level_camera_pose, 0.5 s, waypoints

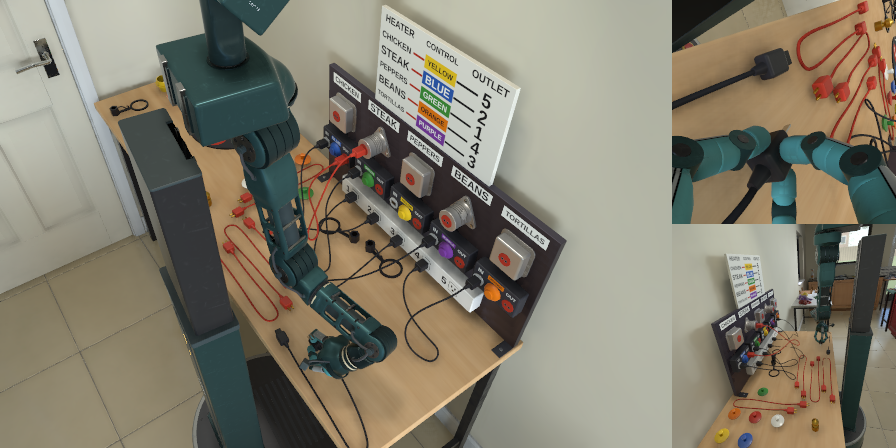R -37 1249 750, -49 55 67, 43 -52 74, 16, tips 0 -20 152, 5 3 150, -19 11 152. Base. Camera 1308, 1 73 68, 100 -1 0
R491812438451555567543448574016t500500500i500500500m500500500 B500500500

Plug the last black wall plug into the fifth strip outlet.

R516800435497566575519426565000t499522488i483491488m527481481
